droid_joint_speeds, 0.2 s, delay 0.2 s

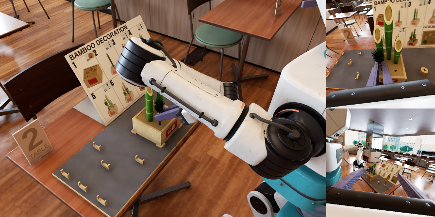R joints -22 54 64 104 -36 90 -50, 326 -385 1084, 45 89 -7, 89 -45 -2, 128. L joints 108 22 -129 132 -133 95 144, 461 193 824, 70 36 -62, 46 -89 0, 11. Torso joints 255. Base. Camera -74 598 1464, 58 -46 -67, -61 -79 0

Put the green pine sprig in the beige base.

[0.00, 0.00, 0.00, 0.00, 0.00, 0.00, 0.00, 0.00, -0.08, -0.04, -0.04, -0.05, -0.07, 0.01, 0.05, 0.80, 0.000, 0.000, 0.000, 0.00]
